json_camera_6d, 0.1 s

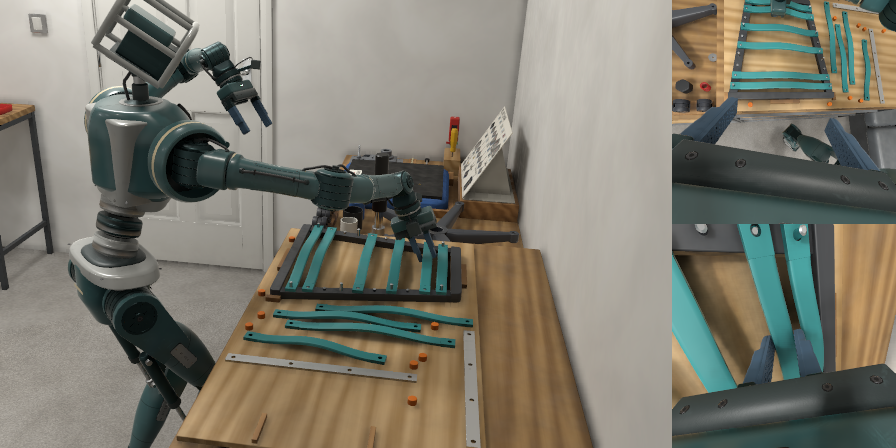R 239 81 1872, 38 87 30, 92 -32 -25, 26. L -210 -259 1862, 51 86 5, -39 28 -88, 110. Base. Camera 1641, 3 -92 -38
{"right": {"position": [0.239, 0.081, 1.872], "rotation": [0.121, -0.366, 0.923, 0.916, -0.317, -0.246], "gripper": 0.026}, "left": {"position": [-0.210, -0.259, 1.862], "rotation": [0.769, -0.427, -0.476, -0.388, 0.281, -0.878], "gripper": 0.110}, "base": [0.000, 0.000, 0.000]}

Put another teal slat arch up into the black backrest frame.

{"right": {"position": [0.239, 0.083, 1.873], "rotation": [0.121, -0.372, 0.920, 0.918, -0.311, -0.246], "gripper": 0.036}, "left": {"position": [-0.209, -0.259, 1.863], "rotation": [0.769, -0.427, -0.476, -0.388, 0.281, -0.878], "gripper": 0.110}, "base": [0.000, 0.000, 0.000]}
